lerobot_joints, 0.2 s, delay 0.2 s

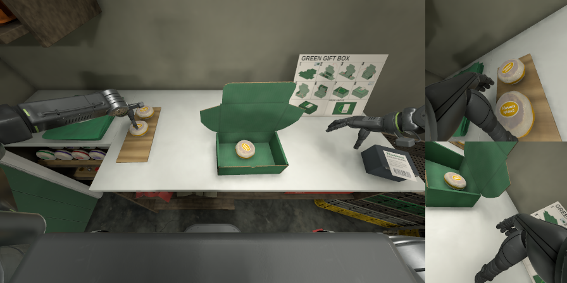R joints -18 75 24 94 100 -68 -42, 437 -480 978, 0 0 -100, 80 60 0, 81, tips 13 -10 103, 18 89 104, 4 89 105, -10 90 103, -23 85 87. L joints 94 57 -117 90 52 -55 82, 592 371 908, -1 0 -100, -87 -49 1, 81, tips 13 17 100, 18 -95 101, 3 -96 101, -10 -97 99, -24 -94 82. Torso joints 741. Base. Head 0 55. Camera 126 0 1400, 57 0 -82, 0 -100 0
{"right_j1.pos": -17.9, "right_j2.pos": 75.1, "right_j3.pos": 24.3, "right_j4.pos": 94.4, "right_j5.pos": 99.9, "right_j6.pos": -67.9, "right_j7.pos": -41.9, "right_grip.pos": 100, "right_thumb_x.pos": 12.6, "right_thumb_y.pos": -10.3, "right_thumb_z.pos": 103.3, "right_index_x.pos": 17.9, "right_index_y.pos": 89.1, "right_index_z.pos": 104.2, "right_middle_x.pos": 3.7, "right_middle_y.pos": 89.4, "right_middle_z.pos": 105.1, "right_ring_x.pos": -10.2, "right_ring_y.pos": 89.9, "right_ring_z.pos": 102.6, "right_little_x.pos": -23.2, "right_little_y.pos": 85.2, "right_little_z.pos": 87.2, "left_j1.pos": 93.9, "left_j2.pos": 57.1, "left_j3.pos": -116.6, "left_j4.pos": 90.4, "left_j5.pos": 52.1, "left_j6.pos": -54.9, "left_j7.pos": 82.3, "left_grip.pos": 100, "left_thumb_x.pos": 12.7, "left_thumb_y.pos": 16.6, "left_thumb_z.pos": 99.5, "left_index_x.pos": 17.8, "left_index_y.pos": -95.3, "left_index_z.pos": 100.7, "left_middle_x.pos": 3.3, "left_middle_y.pos": -96.1, "left_middle_z.pos": 101.4, "left_ring_x.pos": -10.2, "left_ring_y.pos": -96.6, "left_ring_z.pos": 98.7, "left_little_x.pos": -23.6, "left_little_y.pos": -93.6, "left_little_z.pos": 81.5, "t1.pos": 741.0, "forward.pos": 0.0, "left.pos": 0.0, "turn_left.pos": 0.0, "pan.pos": 0.0, "tilt.pos": 55.0}

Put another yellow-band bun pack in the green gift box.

{"right_j1.pos": -17.9, "right_j2.pos": 75.1, "right_j3.pos": 24.3, "right_j4.pos": 94.4, "right_j5.pos": 99.9, "right_j6.pos": -67.9, "right_j7.pos": -41.9, "right_grip.pos": 100, "right_thumb_x.pos": 12.7, "right_thumb_y.pos": -10.0, "right_thumb_z.pos": 102.9, "right_index_x.pos": 17.1, "right_index_y.pos": 89.0, "right_index_z.pos": 104.0, "right_middle_x.pos": 3.5, "right_middle_y.pos": 90.3, "right_middle_z.pos": 104.9, "right_ring_x.pos": -10.2, "right_ring_y.pos": 89.8, "right_ring_z.pos": 102.6, "right_little_x.pos": -23.8, "right_little_y.pos": 87.6, "right_little_z.pos": 86.1, "left_j1.pos": 93.4, "left_j2.pos": 57.0, "left_j3.pos": -116.5, "left_j4.pos": 89.7, "left_j5.pos": 51.6, "left_j6.pos": -54.4, "left_j7.pos": 82.2, "left_grip.pos": 100, "left_thumb_x.pos": 12.9, "left_thumb_y.pos": 16.7, "left_thumb_z.pos": 99.9, "left_index_x.pos": 17.7, "left_index_y.pos": -95.4, "left_index_z.pos": 101.0, "left_middle_x.pos": 3.4, "left_middle_y.pos": -95.9, "left_middle_z.pos": 101.8, "left_ring_x.pos": -10.2, "left_ring_y.pos": -96.1, "left_ring_z.pos": 98.7, "left_little_x.pos": -23.8, "left_little_y.pos": -93.6, "left_little_z.pos": 81.8, "t1.pos": 741.0, "forward.pos": -0.1, "left.pos": 0.0, "turn_left.pos": 0.0, "pan.pos": 0.0, "tilt.pos": 55.0}
